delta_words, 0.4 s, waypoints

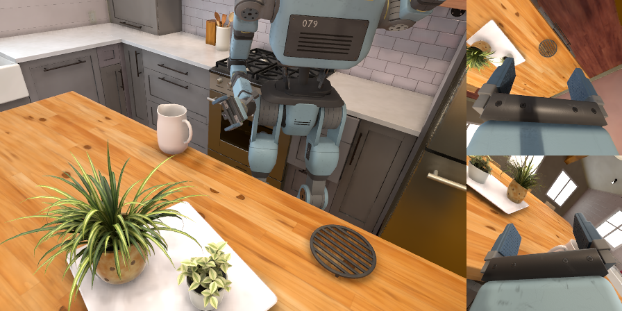R 3 493 987, -52 -19 -83, -48 -74 47, 94. L 269 41 807, 0 100 0, 100 0 1, 94. Camera 684, 4 56 83, 100 -7 0

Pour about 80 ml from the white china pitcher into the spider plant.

R left 19 down 6 near 13 tipnear 10 cw 13 tipright 6 L right 0
